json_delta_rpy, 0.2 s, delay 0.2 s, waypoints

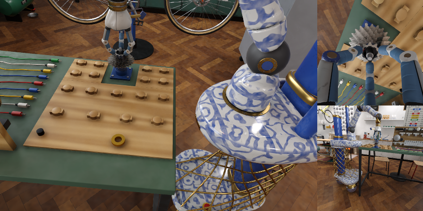R 480 -232 975, 0 0 -100, 16 99 0, 36, tips 0 -25 147, 23 14 147, -23 12 147. Base. Camera 462 483 1401, -15 -69 -71, -99 13 8

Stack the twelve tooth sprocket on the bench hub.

{"arm": {"rotation": {"roll": -0.4, "pitch": 0.4, "yaw": 0.0}, "grip": 0.34, "thumb": {"thumb_x": 0.0, "thumb_y": -8.2, "thumb_z": -0.2}, "index": {"index_x": 5.3, "index_y": 2.8, "index_z": 0.0}, "middle": {"middle_x": -5.8, "middle_y": 4.0, "middle_z": -0.1}}, "base": {"forward": 0.3, "left": 0.2, "turn_left": 0.0}}
